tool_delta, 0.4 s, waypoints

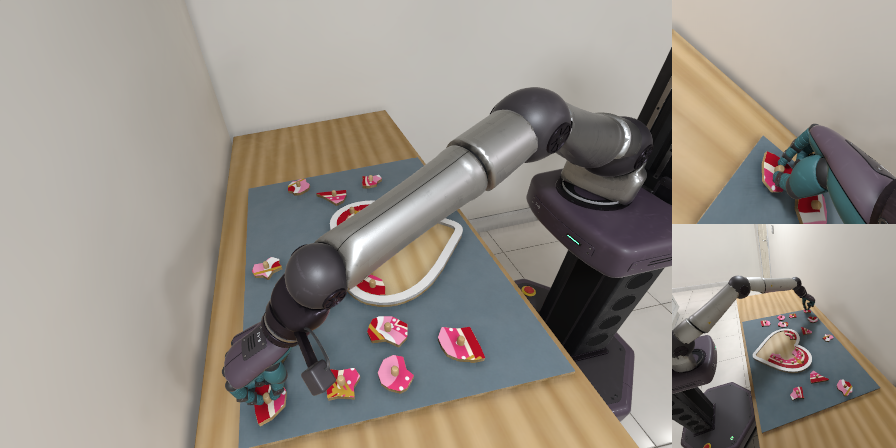R -159 513 227, 0 100 0, -96 0 -27, 0, tips 15 36 125, 16 59 126, 6 44 71, -10 40 63, -21 39 56. Base. Camera 561, -7 64 76, 99 11 0

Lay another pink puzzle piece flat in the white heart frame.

R464434473500501453499t501508498i501492497m500500496r500500496l500500497 B500500500
